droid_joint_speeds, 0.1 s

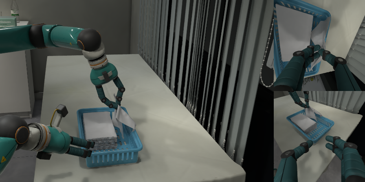R joints 43 70 -2 132 69 -55 101, 518 -171 877, 59 60 -54, 71 -71 0, 33, tips 0 -26 145, 12 24 146, -12 24 146. L joints 118 45 -68 82 -107 89 70, 653 65 881, 37 2 -93, 92 13 37, 0, tips 0 6 147, 12 -5 148, -12 -5 148. Torso joints 334. Camera 485 -872 1315, 23 90 -38, 97 -23 4

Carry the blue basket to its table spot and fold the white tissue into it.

[-0.01, 0.00, 0.00, -0.01, 0.01, 0.00, -0.01, 0.73, 0.000, 0.000, 0.000, 0.000, 0.000, 0.000, 0.000, 0.000, 0.000, -0.10, 0.21, -0.04, 0.81, -0.40, -0.03, 0.69, 1.00, 0.000, 0.000, 0.000, 0.000, 0.000, 0.000, 0.000, 0.000, 0.000, 0.000]
